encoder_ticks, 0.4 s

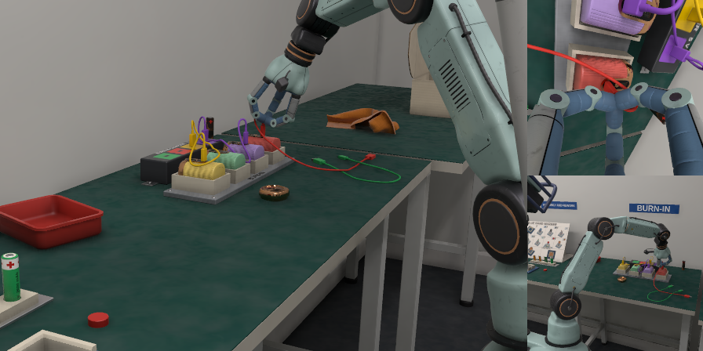R joints 40 17 78 31 57 -37, 547 -316 90, 44 2 -90, 87 -26 42, 0, tips 0 -5 132, 7 2 132, -6 3 132. Torso joints 27. Base. Camera -85 1070 381, 40 -88 -26, -91 -42 3
2508,2246,2937,2405,2695,1627,0,0,-5,132,7,2,132,-6,3,132,27,0,0,2048

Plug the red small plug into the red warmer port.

2510,2246,2934,2404,2698,1628,19,0,-19,133,16,9,133,-16,9,133,27,0,0,2048
